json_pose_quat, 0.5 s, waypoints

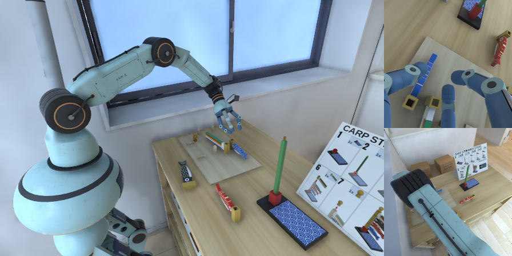R 593 25 144, 3 -75 -66, -100 -4 0, 27, tips 0 -38 147, 11 7 146, -11 7 147. Base. Camera 140 -685 606, 30 83 -47, 93 -37 -7
{"arm": {"position": [0.593, 0.025, 0.144], "rotation": [0.286, 0.657, -0.632, 0.296], "gripper": 0.027, "thumb": [0.000, -0.038, 0.147], "index": [0.011, 0.007, 0.146], "middle": [-0.011, 0.007, 0.147]}, "base": [0.000, 0.000, 0.000]}

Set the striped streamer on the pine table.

{"arm": {"position": [0.605, 0.096, 0.127], "rotation": [0.210, 0.679, -0.671, 0.211]}}
